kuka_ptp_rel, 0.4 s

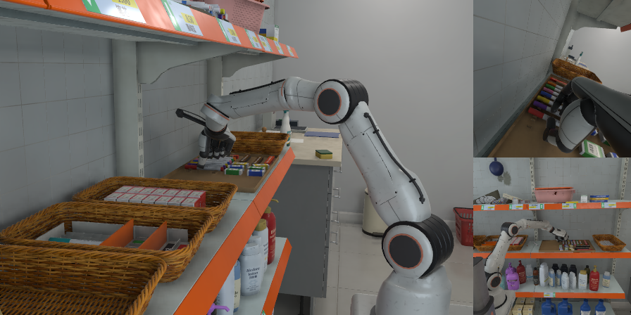R joints 31 29 73 -60 51 73, 689 -494 23, 30 -19 -93, 2 -98 21, 2, tips 24 49 155, 25 84 157, 9 61 105, -14 57 94, -30 56 84. Torso joints 404. Base. Camera 227 1009 357, 22 -96 -19, -97 -23 1

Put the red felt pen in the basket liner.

PTP_REL {A1 -0.03, A2 0.29, A3 1.11, A4 -1.21, A5 -0.88, A6 2.27}
GRIP(1.9)
